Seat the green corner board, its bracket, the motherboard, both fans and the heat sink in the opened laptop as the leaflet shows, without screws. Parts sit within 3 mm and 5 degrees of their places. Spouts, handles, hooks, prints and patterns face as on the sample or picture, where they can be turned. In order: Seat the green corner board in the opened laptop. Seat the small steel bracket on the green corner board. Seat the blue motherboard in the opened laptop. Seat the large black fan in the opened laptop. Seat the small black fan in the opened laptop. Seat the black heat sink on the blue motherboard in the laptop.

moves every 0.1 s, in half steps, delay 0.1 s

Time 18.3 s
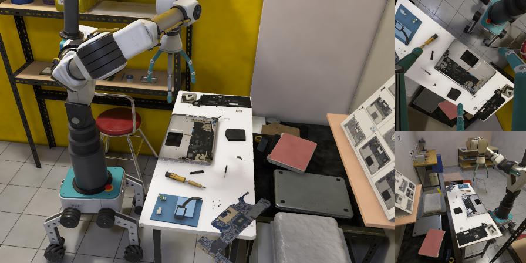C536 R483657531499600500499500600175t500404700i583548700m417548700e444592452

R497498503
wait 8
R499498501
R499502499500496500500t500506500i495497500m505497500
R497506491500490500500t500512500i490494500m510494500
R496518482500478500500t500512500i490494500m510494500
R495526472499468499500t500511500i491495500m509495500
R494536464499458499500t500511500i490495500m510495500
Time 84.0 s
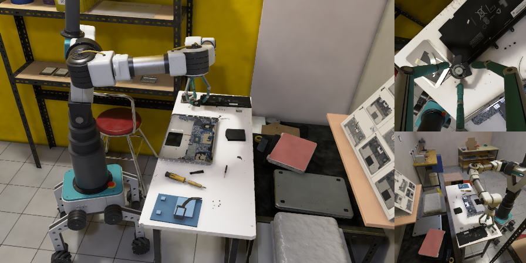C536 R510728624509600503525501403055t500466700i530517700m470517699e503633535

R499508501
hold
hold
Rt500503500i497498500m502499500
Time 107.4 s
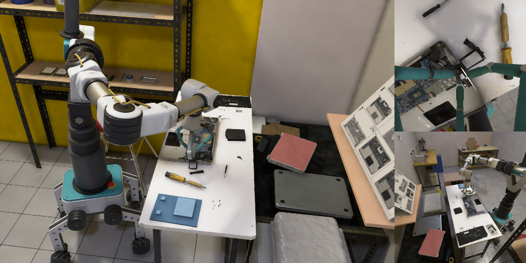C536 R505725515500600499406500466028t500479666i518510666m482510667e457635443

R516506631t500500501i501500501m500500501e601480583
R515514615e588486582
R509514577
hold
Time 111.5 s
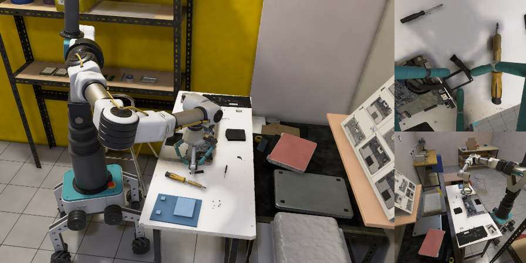C536 R505735501499600493411496454041t500473667i524514668m477513668e452638440

Rt500501500i499499500
Rt500502499i497499499m503499499
Rt500502499i497499499
hold
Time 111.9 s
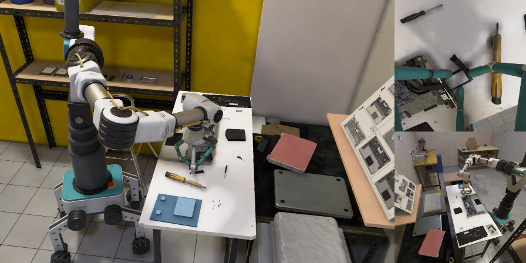C536 R505735501499600493411496454033t500477667i520512668m480511667e452638440

hold
R499494501m502498499
R499492501i499499499
R499482501
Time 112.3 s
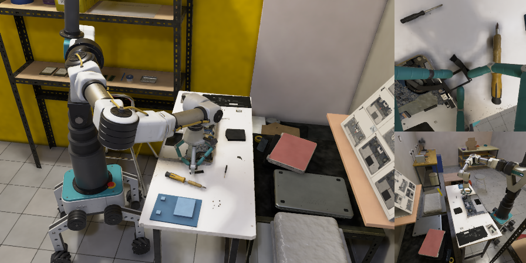C536 R505734501499600493411496454031t500478667i519511667m481512667e452638440

R497476503
R497466503
R496464501
R497466500
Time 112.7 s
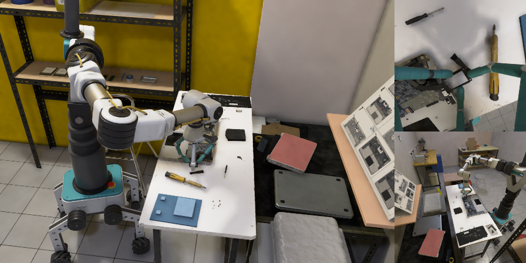C536 R505731501499600493411496454031t500478667i519511667m481511667e451638440

R499474501
R499484501
hold
hold
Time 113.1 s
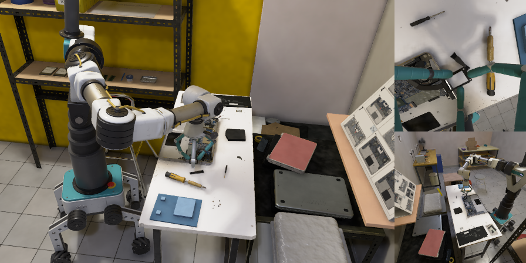C536 R505727501499600493411496454031t500478667i519511667m481511667e450637439

hold
R498490513500502500500
R501482527501502499500
R504482554501504499500
R505488578504506499500e553478530
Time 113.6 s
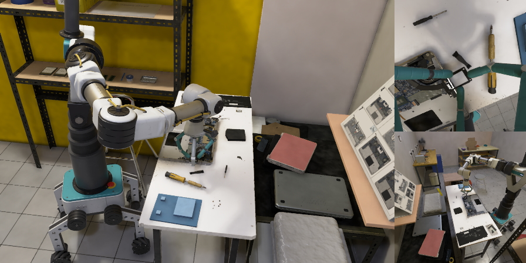C536 R505726503499600493411496455031t500478667i519511667m481511667e451637440

R507494603504510499500e575476547
R511496619506512497500e585476558
R509498629507512499500e589482565
R508504630507510499500e587488569
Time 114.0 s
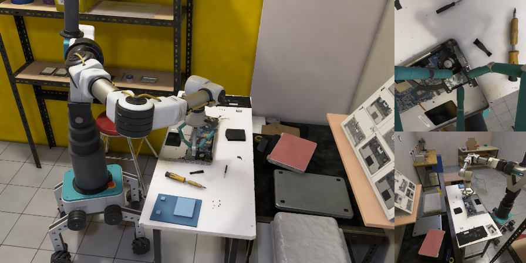C536 R507725519499600496409498459031t500478667i519511667m481511667e462633446

R509512623507510499500e582492572
R507518609507510499500e570496568
R505522584i500499500e554502557
R503522558
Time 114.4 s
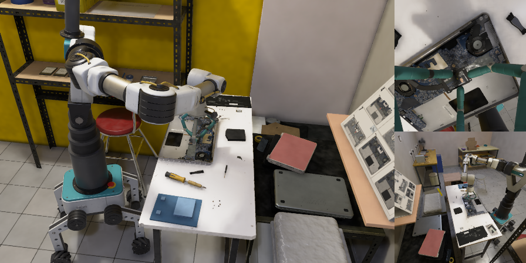C536 R508727539499600499406499465031t500478667i519511667m481511667e476631459

R501514533501502499500
hold
hold
hold
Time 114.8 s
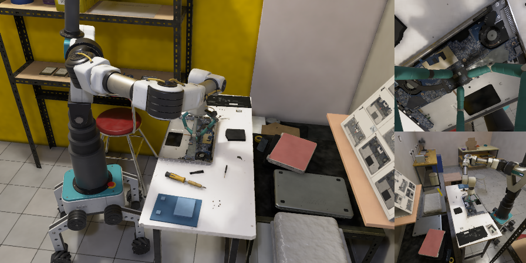C536 R509730545500600500406500466031t500478667i519511667m481511667e481631465

hold
R499500501
R499506501
R499514501501500499500
R497522503
R496522501501502499500
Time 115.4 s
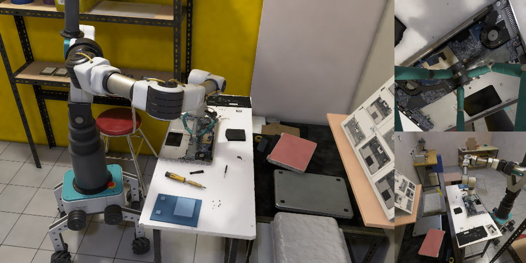C536 R509731545500600500406500466031t500478667i519511667m481511667e481632465

R496518501
R499512501
R499506501
hold
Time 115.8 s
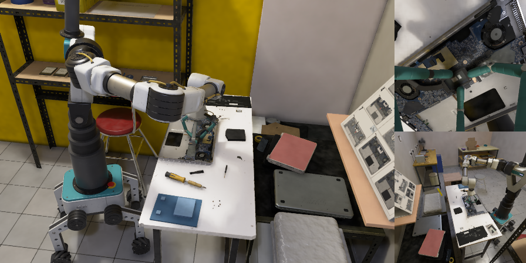C536 R509735545500600501406501467031t500478667i519511667m481511667e481633465

Ri500501500m501498499
Rt500501500i500501500m500499500
Rt500499500i501500500m499500500
Rt500498500i502500500m499501500
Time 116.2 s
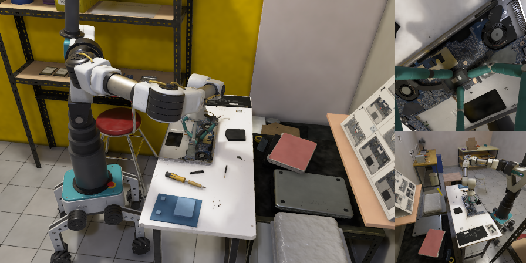C536 R509735545500600501406501467032t500478667i519511667m481511667e482634465

Rt500497500i502501500m498501500
Rt500497500i503502500m497502500
Rt500496500i503502500m496502500
hold
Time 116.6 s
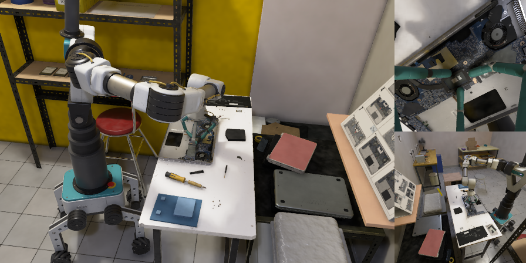C536 R509735545500600501406501467037t500475667i522512667m479513667e482634465

Rt500499500
hold
hold
hold
Rt500505500i496498500m504497500
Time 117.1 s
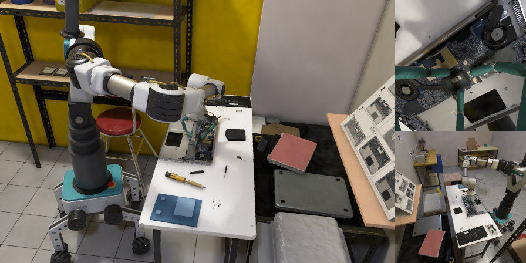C536 R509735545500600501406501467043t500472667i524513667m476514668e482634465

hold
Rt500505500i496498500m504497500
Rt500501500m502499500
Rt500502499i497499499m503499499
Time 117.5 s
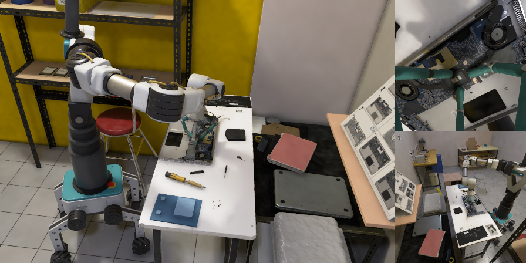C536 R509735545500600501406501467033t500478667i520511667m480511668e482634465

hold
Ri498499499
Rm502498499
hold
Ri499499500m502497499
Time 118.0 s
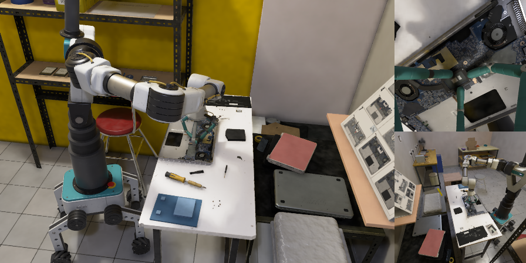C536 R509735545500600501406501467031t500478667i518511667m481512668e482634465

hold
hold
R499498499
R499498499500502500500
hold
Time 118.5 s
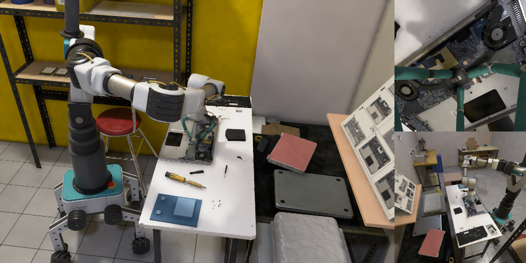C536 R509735545500600501406501467031t500478667i518510667m480511668e482634465

R499500499
hold
hold
hold
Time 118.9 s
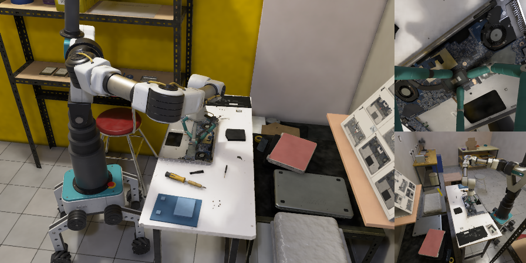C536 R509735544500600501405501468031t500478667i518510667m480511668e481634464

Rm501498499
Rt500501500m500499500
Rt500499500i501500500m499500500
R497498503t500498500i501501500m499501500
Rt500497500i502502500m498501500
Rt500496500i505503500m497502500
Rm497502500
Rm498501500
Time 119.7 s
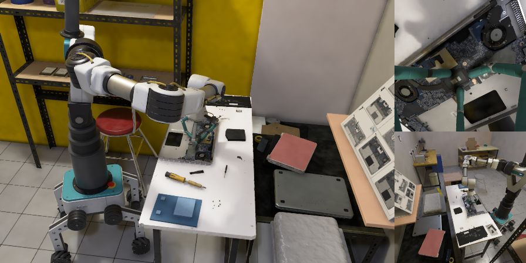C536 R509736544500600501405501468037t500474667i521512667m478513668e481634464

hold
hold
R499490501
R499482501
R499466501
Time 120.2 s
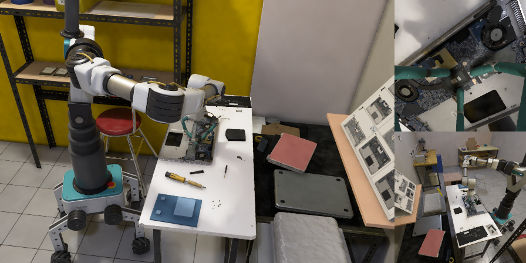C536 R509735544500600501405501468042t500473667i524513667m476514668e481634464

R497450500
R499432501
R499420501497500500500
R497414503e490468493
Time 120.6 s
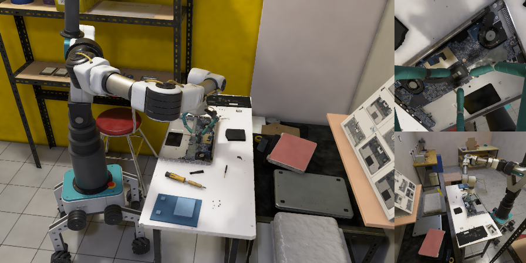C536 R509727544500600501405501468042t500473667i524513667m476514668e480632463

R497410503t500497500i503502500m497502500e490462495
R497408503t500492515i508504515m492504515
R499410501t500487530i512507530m488507530
R497416500t500485527i513508527m487508527
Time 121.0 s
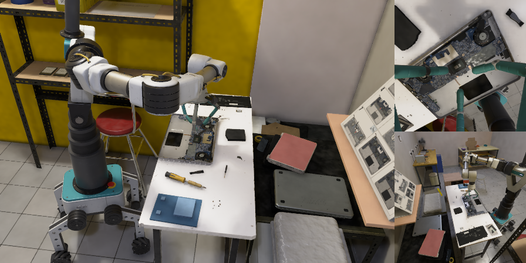C536 R509713544501600500405500468057t500465678i531517678m469517678e479626463

R497424500t500487513i512507514m488507514
R497440503t500485504i512507504m488507504
R499458501t500483501i514508501m486508501
R499478501t500485500i512507500m488507500
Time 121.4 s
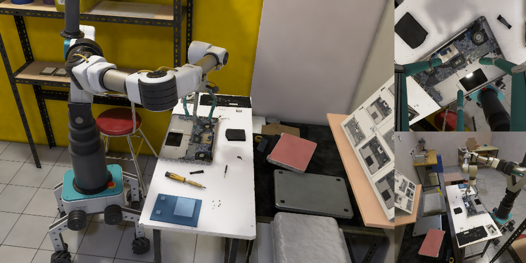C536 R509702544501600500405500468092t500448699i546526699m454527700e477622462

R499488501t500492500
hold
hold
hold
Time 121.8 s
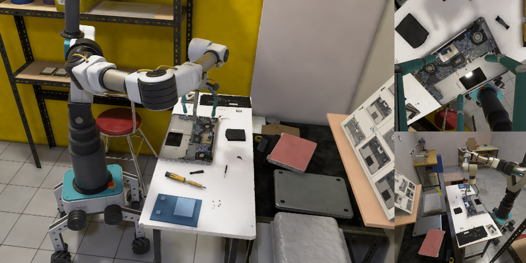C536 R509700544500600500405500468120t500433700i557533699m443533700e477621462

hold
hold
hold
hold
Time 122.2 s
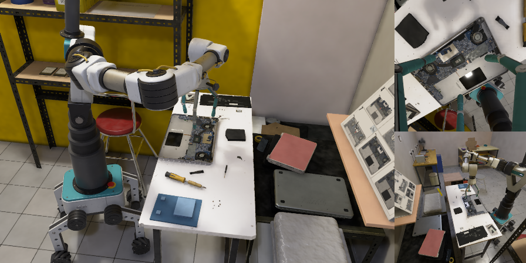C536 R509700544500600500405500468120t500433700i557533699m443533700e477621462

hold
hold
hold
hold
